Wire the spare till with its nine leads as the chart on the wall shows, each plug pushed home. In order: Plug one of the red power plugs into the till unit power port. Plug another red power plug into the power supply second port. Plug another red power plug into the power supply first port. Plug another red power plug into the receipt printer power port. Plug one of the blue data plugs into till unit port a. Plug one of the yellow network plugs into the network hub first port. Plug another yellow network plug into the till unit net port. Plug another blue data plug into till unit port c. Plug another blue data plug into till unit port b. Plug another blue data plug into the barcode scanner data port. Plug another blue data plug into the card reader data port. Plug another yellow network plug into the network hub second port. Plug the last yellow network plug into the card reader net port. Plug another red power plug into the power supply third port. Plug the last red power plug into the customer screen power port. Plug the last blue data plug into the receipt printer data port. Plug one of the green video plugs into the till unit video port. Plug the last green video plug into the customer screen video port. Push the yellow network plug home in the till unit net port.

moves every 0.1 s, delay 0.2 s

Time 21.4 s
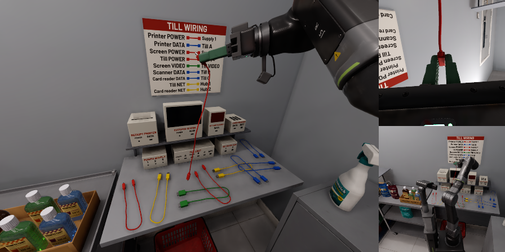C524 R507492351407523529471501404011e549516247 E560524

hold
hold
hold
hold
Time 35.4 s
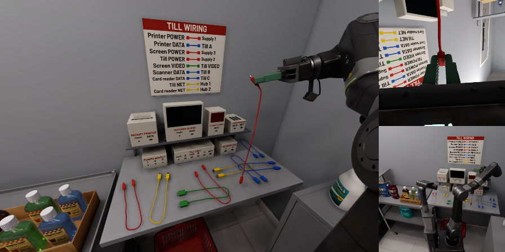C524 R554508365407525527472500404011e559517272 E560524

hold
hold
hold
hold
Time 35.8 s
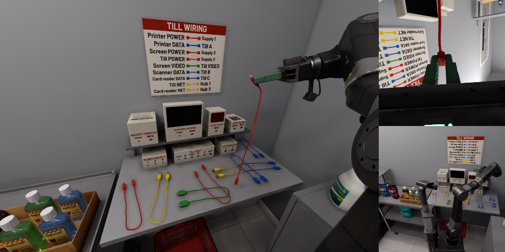C524 R554508365407525527472500404011e559517272 E560524

hold
hold
hold
hold
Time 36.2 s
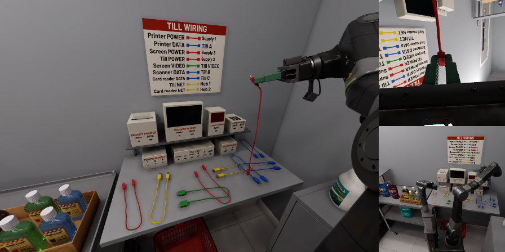C524 R554508365407525527472500404011e559517272 E560524

hold
hold
hold
hold
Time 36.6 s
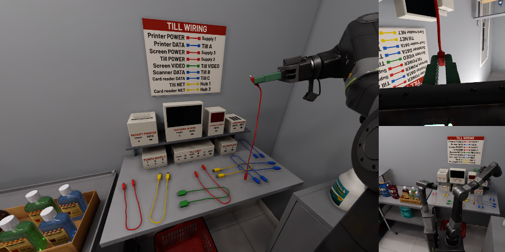C524 R554508365407525527472500404011e559517272 E560524

hold
hold
hold
hold
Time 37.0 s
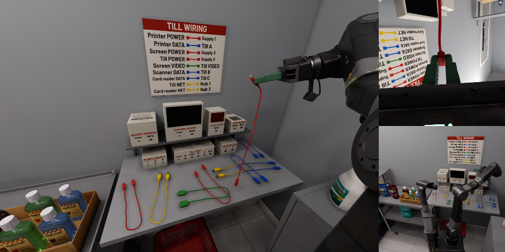C524 R554508365407525527472500404011e559517272 E560524

hold
hold
hold
hold
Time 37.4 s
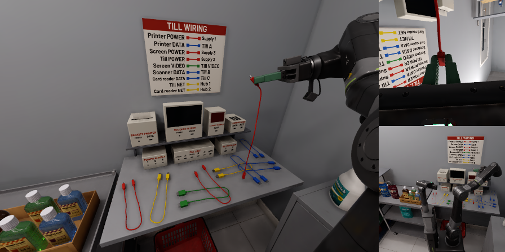C524 R554508365407525527472500404011e559517272 E560524

hold
hold
hold
hold
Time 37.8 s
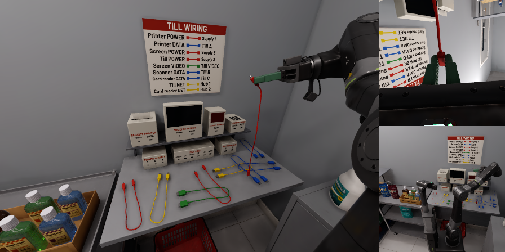C524 R554508365407525527472500404011e559517272 E560524

hold
hold
hold
hold
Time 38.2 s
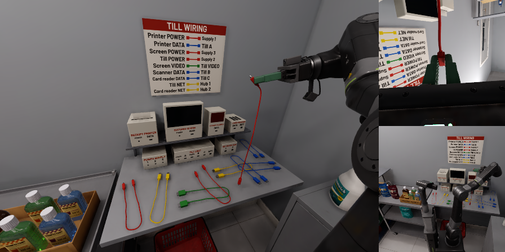C524 R554508365407525527472500404011e559517272 E560524

hold
hold
hold
hold
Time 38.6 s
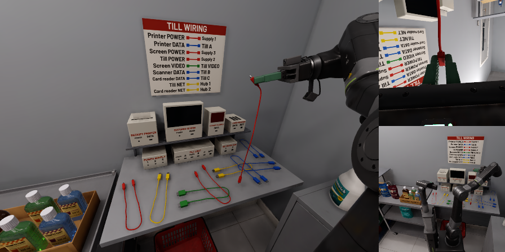C524 R554508365407525527472500404011e559517272 E560524

hold
hold
hold
hold
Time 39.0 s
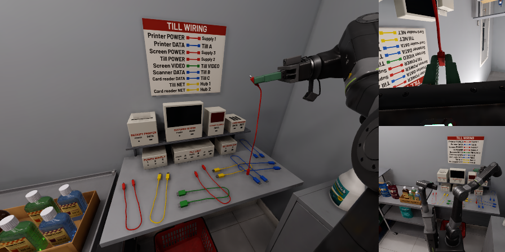C524 R554508365407525527472500404011e559517272 E560524

hold
hold
hold
hold
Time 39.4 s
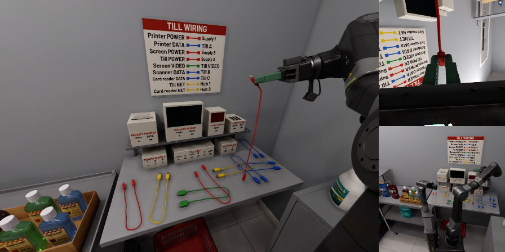C524 R554508365407525527472500404011e559517272 E560524

hold
hold
hold
hold
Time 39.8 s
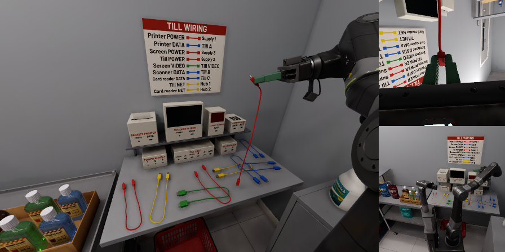C524 R554508365407525527472500404011e559517272 E560524

hold
hold
hold
hold
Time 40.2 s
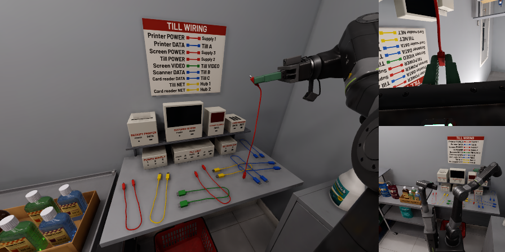C524 R554508365407525527472500404011e559517272 E560524

hold
hold
hold
hold
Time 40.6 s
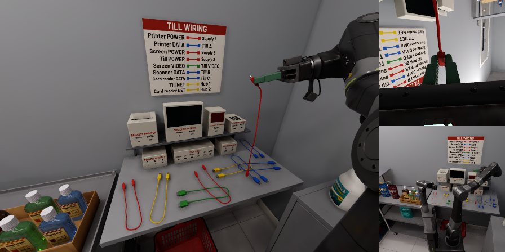C524 R554508365407525527472500404011e559517272 E560524

hold
hold
hold
R499509499500500498500
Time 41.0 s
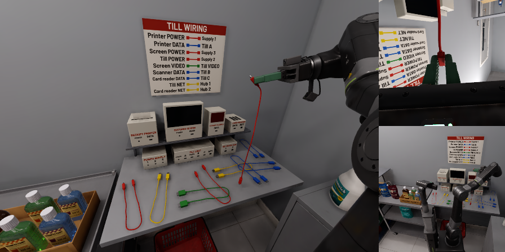C524 R554508365407525527472500404011e559517272 E560524

R496520499499500496500
R488529499498500493500
R480535499497500489500
R470541499496500485500
